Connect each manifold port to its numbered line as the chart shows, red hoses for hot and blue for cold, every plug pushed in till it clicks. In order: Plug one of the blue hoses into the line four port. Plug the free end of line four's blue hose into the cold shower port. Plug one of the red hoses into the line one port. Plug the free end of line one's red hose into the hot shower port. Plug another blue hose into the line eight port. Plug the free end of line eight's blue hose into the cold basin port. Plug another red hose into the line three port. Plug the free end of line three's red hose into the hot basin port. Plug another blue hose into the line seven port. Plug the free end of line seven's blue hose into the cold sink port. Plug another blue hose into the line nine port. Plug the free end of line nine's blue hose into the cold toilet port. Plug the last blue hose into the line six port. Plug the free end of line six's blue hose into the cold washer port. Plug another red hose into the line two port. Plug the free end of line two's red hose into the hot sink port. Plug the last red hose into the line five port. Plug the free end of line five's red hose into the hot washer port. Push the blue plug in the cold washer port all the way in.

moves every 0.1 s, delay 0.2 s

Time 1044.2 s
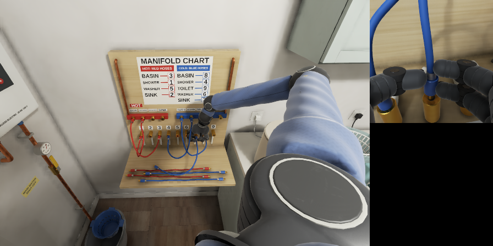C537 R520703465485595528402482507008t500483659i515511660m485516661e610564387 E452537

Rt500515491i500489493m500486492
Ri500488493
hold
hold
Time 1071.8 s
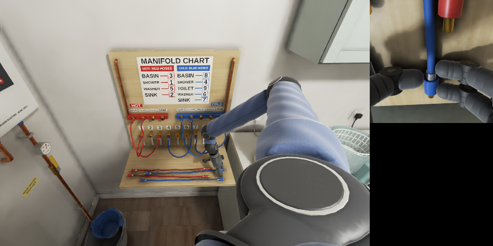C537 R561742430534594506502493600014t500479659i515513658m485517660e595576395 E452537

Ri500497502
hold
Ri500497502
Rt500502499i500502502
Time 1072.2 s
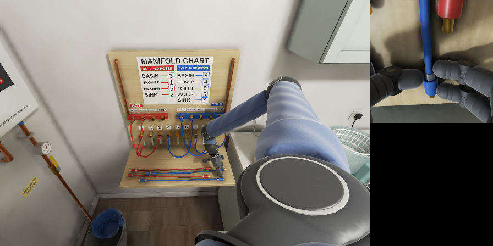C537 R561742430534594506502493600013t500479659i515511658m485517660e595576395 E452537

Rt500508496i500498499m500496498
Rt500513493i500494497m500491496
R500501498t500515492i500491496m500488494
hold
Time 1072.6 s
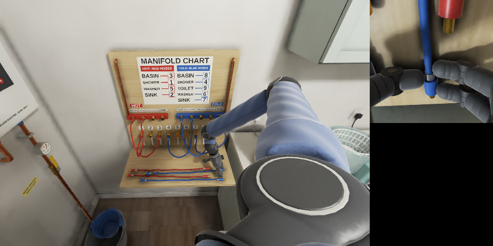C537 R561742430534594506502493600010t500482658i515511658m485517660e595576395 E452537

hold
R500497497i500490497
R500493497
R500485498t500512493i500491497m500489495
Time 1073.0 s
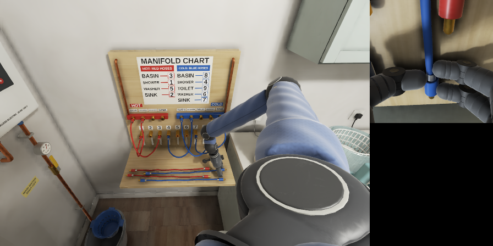C537 R560742430534594506502493600008t500483658i515510657m485517660e595576395 E452537

R500480495t500510494i500493497m500491496
R501486481t500511494i500492497m500490496
R501494468t500513493i500491496m500489495
R500494462499496500500t500512493
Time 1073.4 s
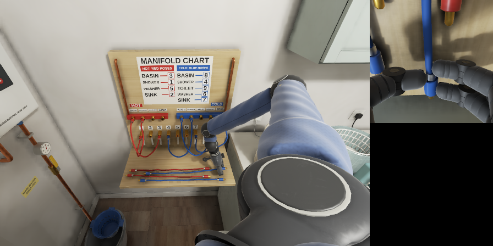C537 R561736428534594506501493600008t500483658i515510659m485517660e598574393 E452537

R499490463499491500500t500511494i500492497m500490496
R496485474498486500500i500492496m500490495
R495482487498483500500
R495481493498482500500t500513493i500491496m500489495
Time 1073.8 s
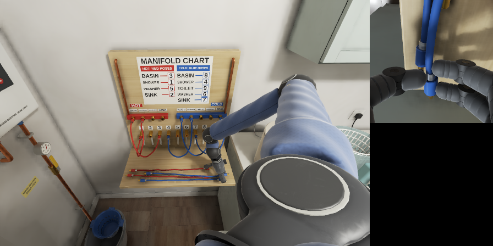C537 R560733413533594509491494599008t500483659i515510659m485516661e604572390 E452537

R496481494498482499500t500514492i500490495m500488494
R496481495498483499500t500516491i500489494m500487493
R495481495498483499500i500488494
R494480495499482499500m500486493
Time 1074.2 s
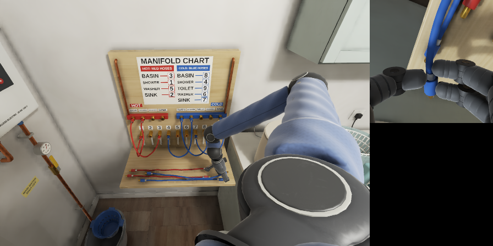C537 R558725410530594515464497593008t500483659i515510659m485516661e610569386 E452537

R494480496499482500500
R494481496498482499500
R493481497498482499500
R492480498498483499500
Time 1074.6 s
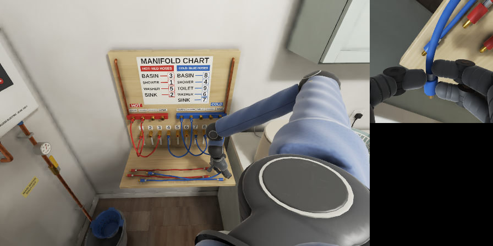C537 R555717409526594521440499580007t500483660i515509660m485516661e616566382 E452537

R491480499499483499500
R489480499499482499500t500513492i500491495m500489494
R488480500499482498500i500490495m500488494
R487479500499482498500t500515491i500489494m500487493
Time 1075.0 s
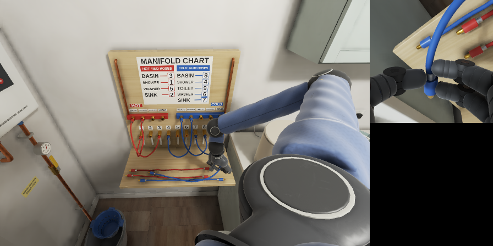C537 R551709409521594525420502561007t500483660i515509660m485516661e621564379 E452537

R486479500499482498500t500516490i500488494m500486493
R484479500499483498500
R481479501499483498500
R479479505499483498500t500515491i500489494m500487493
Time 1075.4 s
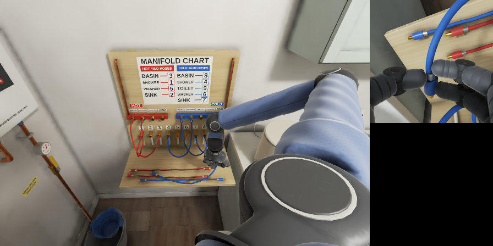C537 R545700410516594528407505536007t500483660i515509660m485516661e624562377 E452537

R479482513499484498500t500513492i500491495m500489494
R486491529499490499500t500515491i500490494m500488493
R494500543500496500500t500516490i500488494m500486493
R497503550
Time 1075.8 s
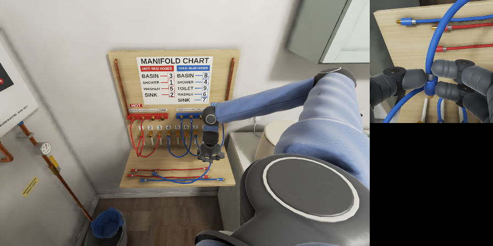C537 R536692415512595530401508512007t500483660i515509660m485516661e623562378 E452537

R498504550
R500504550i500488493
R504505549501500500500t500517489m500486492
R515508543
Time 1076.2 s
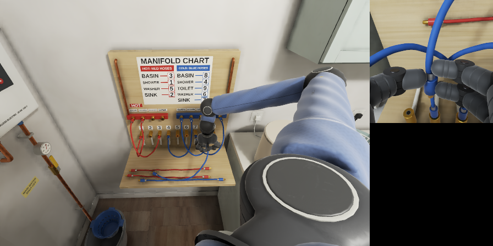C537 R535695438511595530401509510007t500483660i515509660m485516661e618563381 E452537

R527511536e501498500
R532511527
R530509520
R523508512
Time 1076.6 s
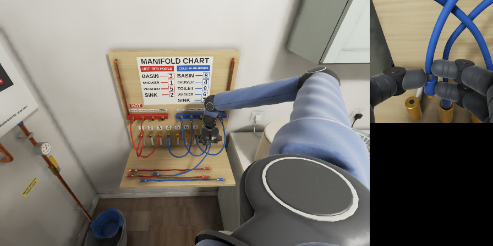C537 R543700456512595530401509510007t500483660i515509660m485516661e616564383 E452537

R515504508
R508501503t500515491i500489494m500487493
Rt500513492i500491495m500489494
hold
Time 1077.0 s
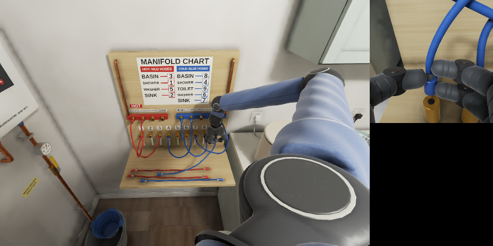C537 R552704462511595530401509510007t500483660i515509660m485516661e617564381 E452537

hold
R500498503501498500500
R500499507503496500500
R499499507
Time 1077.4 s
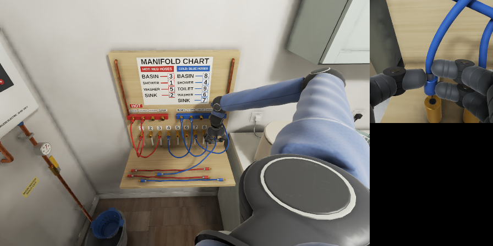C537 R552704462511594531401509510007t500483660i515509660m485516661e618564381 E452537

R499498505
R500497503
hold
hold
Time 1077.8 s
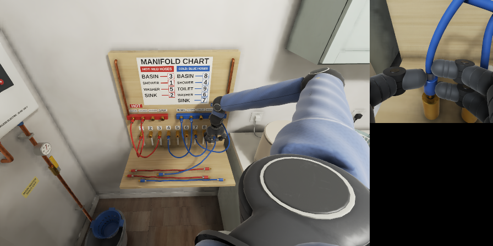C537 R552704466510594533401508507007t500483660i515509660m485516661e618564381 E452537

R500498498
hold
R500498500
R500498502
hold
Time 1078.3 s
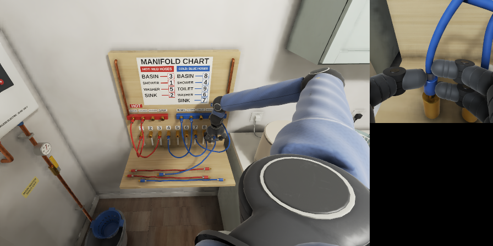C537 R552704466510594533401508507007t500483660i515509660m485516661e618564381 E452537

R500498500t500514492i500490495m500488494
Rt500516490i500489494m500487493
Rt500517489i500488493m500486492
R500498500
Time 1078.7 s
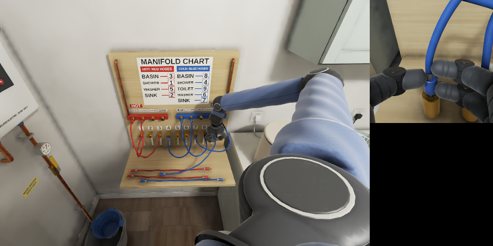C537 R552704467510594533401508507007t500483660i515509660m485516661e617564382 E452537

R500498502
R500498504
R500498505
R500498505
R500498506
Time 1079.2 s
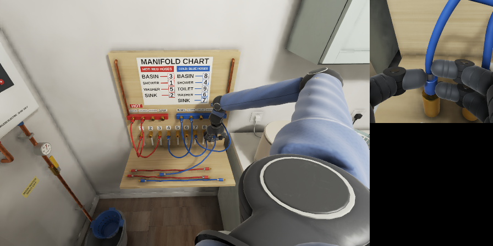C537 R552704468510594533401509507007t500483660i515509660m485516661e617564382 E452537

R500498508
R500498509
R500498509
R500498510500500500500
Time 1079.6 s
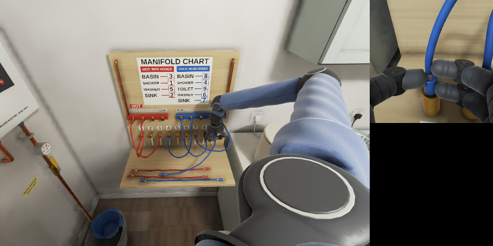C537 R552704470510594533401509507007t500483660i515509660m485516661e616565383 E452537

R500498499
hold
hold
hold
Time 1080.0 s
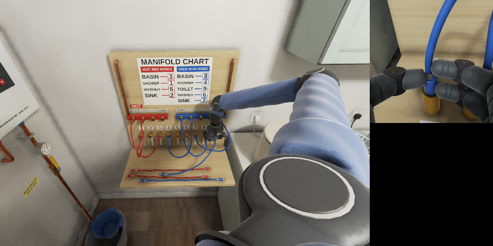C537 R552704471511593534401509507007t500483660i515509660m485516661e616565384 E452537

hold
hold
R500497499t500516490i500489494m500487493
R500497498t500509494i500497497m500493496
Rt500498497i500509499m500503498
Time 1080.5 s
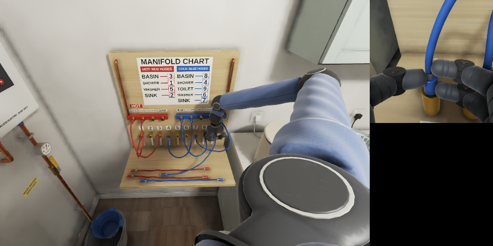C537 R552704470511594534401509507007t500483660i515509660m485516661e616565383 E452537

Rt500491500i500511499m500509499
R500498497t500490501i500516501m500510500
R500497495t500492500i500511501
R500495491t500497499m500503500
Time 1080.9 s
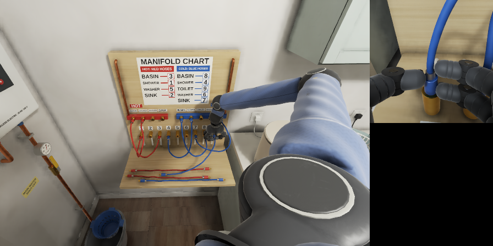C537 R552704469511594533401509507014t500480658i515515659m485518659e616564382 E452537

R497492487t500500499i500503501
R487489480i500502501
R476488474499501500500t500507500i500497500m500496500
R467488468498502500500t500512500i500488500m500488500
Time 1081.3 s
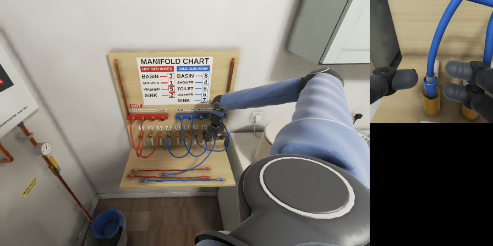C537 R551703466511594533401509507030t500473658i515525660m485526660e618564381 E452537

R465487463498502500500t500504500i500495500m500495500
R475488456498501500500t500502499i500497499m500498499
R488490449498501500500t500499500i500497500m500497500
R497491446t500502500i500495500m500495500
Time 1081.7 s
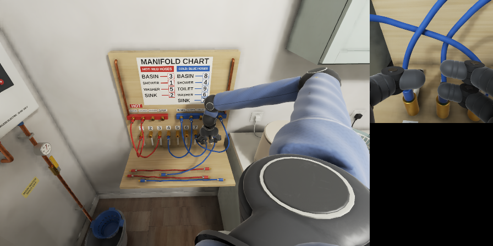C537 R538698453511594532401508509014t500482659i515518660m485518660e616564383 E452537

R501492445t500503500
R501493444t500501500i500499500m500499500
R500494447499499500500t500506497i500495498m500496498
R491500456498494500500t500502500i500499500m500499500
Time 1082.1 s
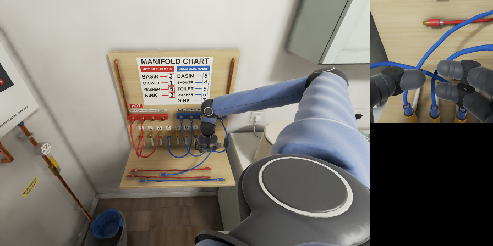C537 R535694430511595531401508509010t500482658i515515660m485515660e620563380 E452537

R483508467497489500500t500502499i500497499m500497499
R477513482497485501500t500499502i500501501m500501501
R473516492497482501500t500495501i500506501m500506501
R472517495497482501500t500488501i500513501m500513501
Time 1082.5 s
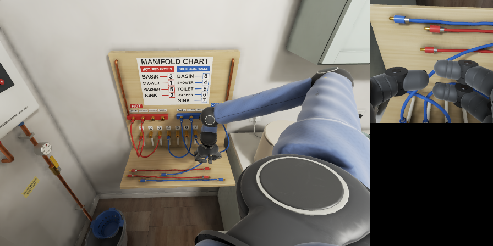C537 R531695412508595530400508500005t500485657i515512659m485513659e621563379 E452537

R471517495497482502500t500489501
R471517495496481501500t500493500e486505511
R472517495496481501500
R470516496497481501500
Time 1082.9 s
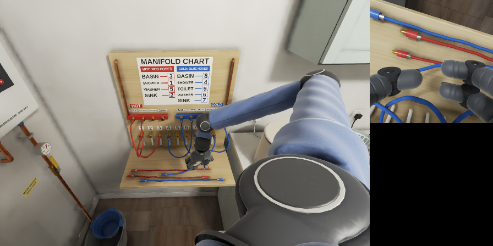C537 R518703409499596526404506473024t500476659i515522660m485522660e615566383 E452537

R471517496497482500500
R472517497497482500500
R472516498497482500500
R472514498497482500500
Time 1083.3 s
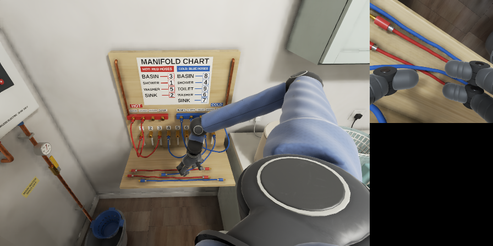C537 R505711408492598520416504446029t500473659i515525660m485525660e606570389 E452537

R473514499497482500500
R474514501497482500500e475508511
R474513502497481499500e471507512
R474511504498482499500e471508511
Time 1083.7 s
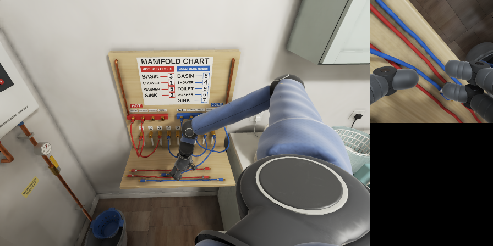C537 R493719408488599512434501425029t500473659i515525660m485525660e595574394 E452537

R475510506498482499500e471508510
R477509508497482498500
R478508511497482498500
R479507514498482498500
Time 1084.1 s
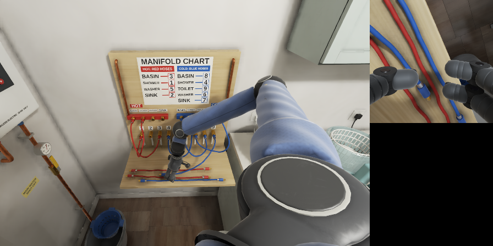C537 R482725410488599504458499409029t500473659i515525660m485525660e582578400 E452537

R480506516498482498500
R483503516498484498500
R486501516498487499500
R490500513499490499500
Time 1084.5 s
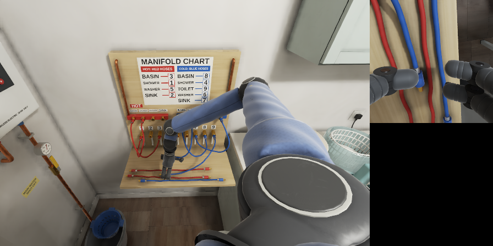C537 R472729416491599496485495401029t500473659i515525660m485525660e569581404 E452537

R494500508500493499500
R497499504
R499498500500499500500
hold
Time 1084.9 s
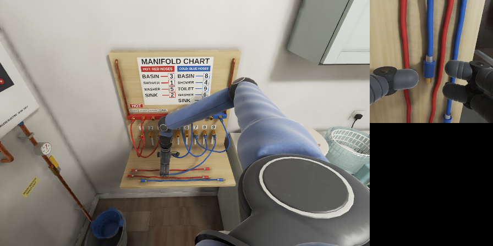C537 R468731422493599492502492400029t500473659i515525660m485525660e561581405 E452537

hold
R496498495498500500500t500497500i500503500m500503500
R490497491495500500500t500490502i500512503m500512503e484501503
R485497488492500499500t500487510i500520516m500520516
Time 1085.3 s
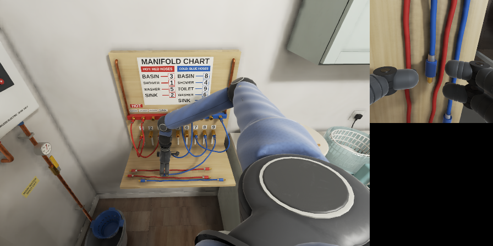C537 R468731423493599492502492400029t500473659i515525660m485525660e560581405 E452537

R482496487490501499500t500484516i500516515m500516515
R482496484488501500500
R483496485489500500500i500502503m500502503
R485499487491500500500
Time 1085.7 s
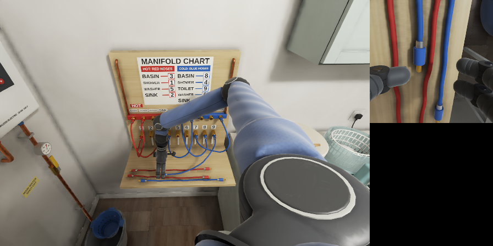C537 R462730418494598481502481402062t500459668i515544674m485544673e553582407 E452537

R489502490493500500500
R495510494t500499499
R499516498
R500513498
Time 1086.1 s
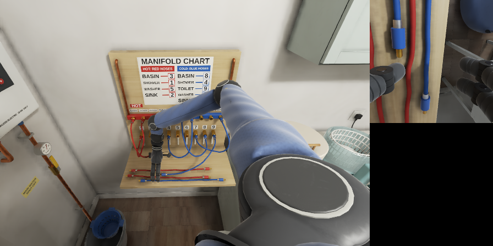C537 R455730412494594467502467406070t500454675i515546677m485546676e545585407 E452537

R500506501
R500502508500500500500
R500501516t500498501
R500500521t500496501
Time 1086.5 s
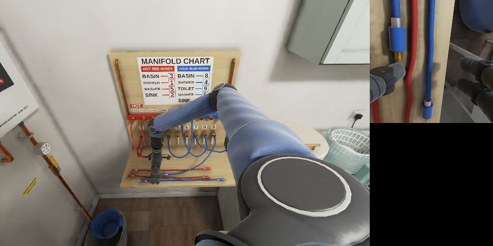C537 R455735413494594466502467406068t500455674i515546677m485546676e542588406 E452537

R500500521t500495501
R500500516t500493502
R501499510t500498496i500496494m500495494
R501492502t500500493i500490485m500495492
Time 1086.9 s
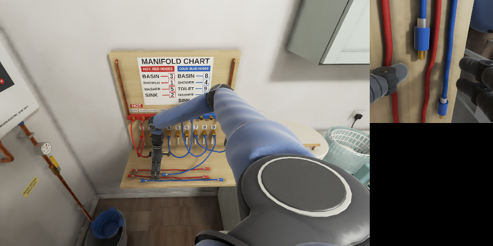C537 R455735421494594466502466406066t500458674i515546677m485546676e538589407 E452537

R502486495501500500500t500503491i500489485m500492488
R509487493508500500500t500511488i500490490m500489489e521488501
R517492494514500500500i500490496m500489492e532487500
R521495494517500500500t500507494m500490496e533491499
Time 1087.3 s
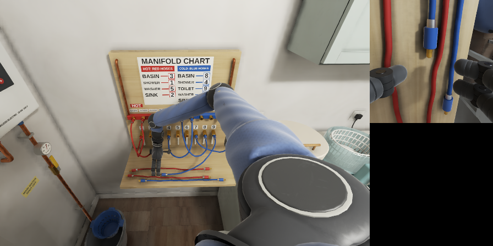C537 R455733423494594467502467406056t500458668i515535664m485539668e540587406 E452537

R520496495517500501500t500503498e531492498
R517496496516500501500t500503500e528494497
R515496496514500500500t500504500i500499500
R511497496510500500500t500497503
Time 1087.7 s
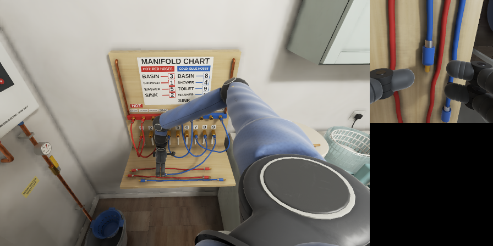C537 R463731422494599490502490400035t500469658i515526660m485527660e554581406 E452537

R508498498507500501500t500503500
hold
R502498498501500500500
hold
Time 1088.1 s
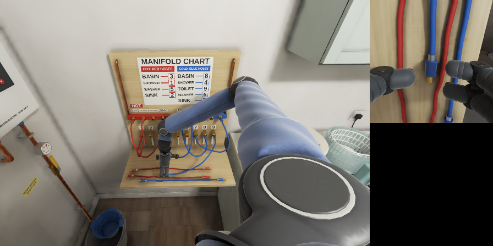C537 R468731421493600506502507400034t500469660i515525660m485525660e562580405 E452537

hold
R500509501496501500500t500504500i500496500m500496500
R500519503493502500500t500501499i500498499m500498499
R500520502494501500500t500506497i500495498m500495498
